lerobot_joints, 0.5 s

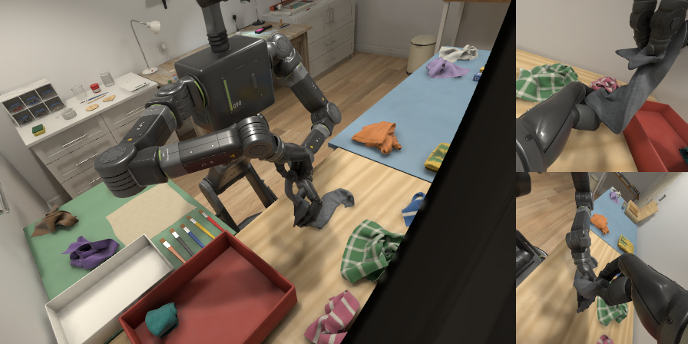R joints 93 55 -88 110 114 -63 -39, 391 -138 1070, 0 0 -100, 0 100 0, 3, tips 15 41 122, 21 59 125, 4 60 125, -13 55 122, -28 57 109. L joints 31 16 -70 101 -13 -36 123, 417 -161 919, 11 -90 -42, -99 -10 -5, 0, tips 15 -50 120, 21 -60 126, 4 -55 124, -12 -53 122, -27 -54 110. Torso joints 357. Base. Camera 843 -561 1619, -63 44 -64, 68 72 -17
{"right_j1.pos": 92.6, "right_j2.pos": 54.7, "right_j3.pos": -87.7, "right_j4.pos": 110.3, "right_j5.pos": 114.4, "right_j6.pos": -63.3, "right_j7.pos": -38.7, "right_grip.pos": 3, "right_thumb_x.pos": 14.6, "right_thumb_y.pos": 41.3, "right_thumb_z.pos": 122.0, "right_index_x.pos": 20.7, "right_index_y.pos": 58.7, "right_index_z.pos": 124.9, "right_middle_x.pos": 4.0, "right_middle_y.pos": 59.6, "right_middle_z.pos": 125.0, "right_ring_x.pos": -12.6, "right_ring_y.pos": 54.5, "right_ring_z.pos": 121.8, "right_little_x.pos": -28.0, "right_little_y.pos": 56.7, "right_little_z.pos": 109.2, "left_j1.pos": 31.2, "left_j2.pos": 15.7, "left_j3.pos": -70.2, "left_j4.pos": 100.8, "left_j5.pos": -13.2, "left_j6.pos": -36.5, "left_j7.pos": 122.6, "left_grip.pos": 0, "left_thumb_x.pos": 14.7, "left_thumb_y.pos": -50.2, "left_thumb_z.pos": 119.6, "left_index_x.pos": 21.4, "left_index_y.pos": -59.7, "left_index_z.pos": 125.9, "left_middle_x.pos": 4.2, "left_middle_y.pos": -55.1, "left_middle_z.pos": 123.9, "left_ring_x.pos": -12.5, "left_ring_y.pos": -52.6, "left_ring_z.pos": 121.9, "left_little_x.pos": -27.5, "left_little_y.pos": -54.4, "left_little_z.pos": 109.6, "t1.pos": 357.4, "forward.pos": 0.0, "left.pos": 0.0, "turn_left.pos": 0.0}

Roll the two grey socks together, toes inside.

{"right_j1.pos": 92.5, "right_j2.pos": 54.7, "right_j3.pos": -87.7, "right_j4.pos": 110.3, "right_j5.pos": 114.4, "right_j6.pos": -63.3, "right_j7.pos": -38.7, "right_grip.pos": 0, "right_thumb_x.pos": 17.0, "right_thumb_y.pos": 50.3, "right_thumb_z.pos": 118.8, "right_index_x.pos": 20.8, "right_index_y.pos": 51.4, "right_index_z.pos": 122.7, "right_middle_x.pos": 4.4, "right_middle_y.pos": 55.8, "right_middle_z.pos": 123.1, "right_ring_x.pos": -12.6, "right_ring_y.pos": 54.3, "right_ring_z.pos": 121.7, "right_little_x.pos": -28.0, "right_little_y.pos": 56.7, "right_little_z.pos": 109.2, "left_j1.pos": 29.6, "left_j2.pos": 16.1, "left_j3.pos": -69.6, "left_j4.pos": 99.4, "left_j5.pos": -14.7, "left_j6.pos": -34.1, "left_j7.pos": 122.9, "left_grip.pos": 23, "left_thumb_x.pos": 15.2, "left_thumb_y.pos": -27.3, "left_thumb_z.pos": 124.8, "left_index_x.pos": 21.2, "left_index_y.pos": -63.7, "left_index_z.pos": 124.9, "left_middle_x.pos": 4.0, "left_middle_y.pos": -64.2, "left_middle_z.pos": 125.5, "left_ring_x.pos": -12.5, "left_ring_y.pos": -61.4, "left_ring_z.pos": 121.3, "left_little_x.pos": -27.5, "left_little_y.pos": -63.7, "left_little_z.pos": 108.6, "t1.pos": 357.3, "forward.pos": -0.1, "left.pos": 0.0, "turn_left.pos": 0.0}
